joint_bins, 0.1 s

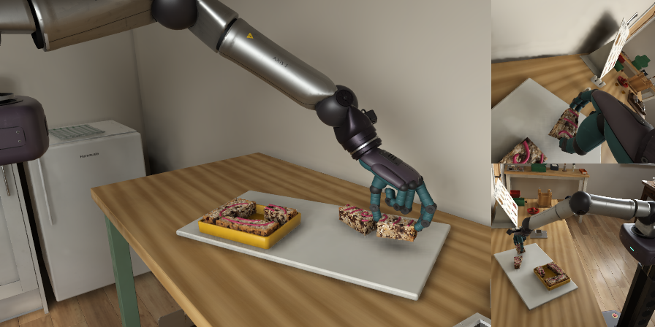R joints 2 83 -39 57 13 25 56, 678 -304 67, 0 0 -100, 37 -93 0, 61, tips 15 9 125, 24 84 125, 7 84 125, -10 40 61, -21 39 55. Torso joints 876. Camera 72 -752 386, 51 82 -27, 84 -55 -6

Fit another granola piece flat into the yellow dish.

122 123 127 140 128 124 129 122 128 128 128 128 128 128 128 128 128 128 128 128 128 128 128 128
